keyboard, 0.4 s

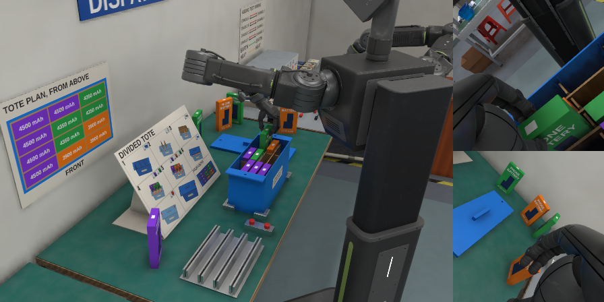R 452 535 1629, 0 100 0, -95 0 33, 36, tips 12 15 105, 20 64 105, 5 64 106, -8 34 55, -18 32 50. L 157 639 1363, -6 100 2, -92 -6 39, 17, tips 13 -24 104, 20 -53 106, 6 -53 106, -8 -33 51, -17 -32 45. Base. Camera 839, 1 47 88, 100 -2 0

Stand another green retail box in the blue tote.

L> f19 s1 x15
